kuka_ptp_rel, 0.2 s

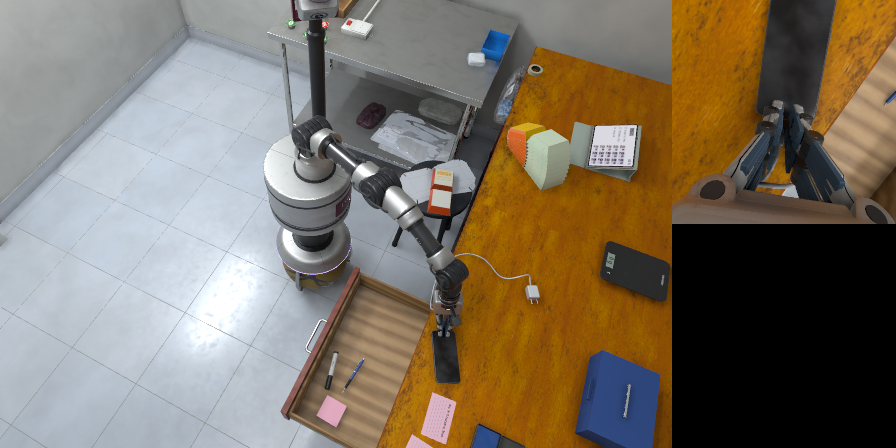R joints 26 72 38 -8 55 -132, 680 -348 848, 19 -22 -96, -93 -35 -10, 10. Torso joints 11. Camera 572 -946 2299, -22 47 -85, 90 44 0

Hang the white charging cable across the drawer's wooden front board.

PTP_REL {A1 -1.14, A2 -3.12, A3 5.89, A4 -3.04, A5 -3.45, A6 3.42}
GRIP(0.2)
